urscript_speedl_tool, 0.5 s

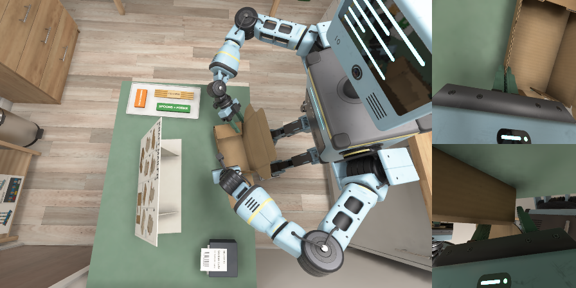R 162 864 344, 58 54 -61, 53 32 79, 54. L 76 876 141, -8 92 37, 98 0 20, 3. Base. Camera 1770, 5 96 28, 100 -5 0

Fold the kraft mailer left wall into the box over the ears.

speedl(in_tool([0.009, -0.011, -0.007, 0.00, 0.01, 0.00]), a=5) # right
rq_move(129) # right
speedl(in_tool([0.000, 0.000, 0.000, 0.00, 0.00, 0.00]), a=5) # left
rq_move(252) # left
set_base([0.000, 0.000, 0.000])
